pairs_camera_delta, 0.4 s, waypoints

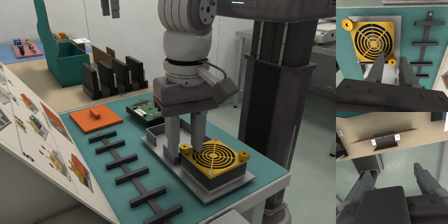R -222 -382 1031, 2 89 45, -52 -37 77, 94. L 30 57 463, 1 90 45, -94 17 -30, 34. Base. Camera 1173, -2 -90 -45

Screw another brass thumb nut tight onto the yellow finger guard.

R: position x=+0 y=+0 z=+0 | L: position x=-1 y=-16 z=-3 rotation rx=+0.1 ry=+0.1 rz=+0.1 | base forward=+0 left=+0 turn_left=+0.0
